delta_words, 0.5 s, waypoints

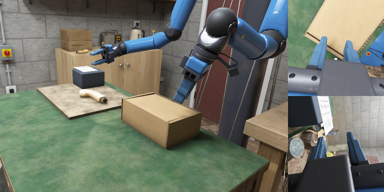R -254 237 1234, -64 19 -74, -12 -98 -14, 43. L 124 218 642, -33 94 13, 44 2 90, 36. Base. Camera 1179, 2 33 94, 100 -6 0

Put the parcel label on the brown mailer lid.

R left 34 down 33 near 36 tipnear 3 tipleft 3 close 19 L right 0 B500500500
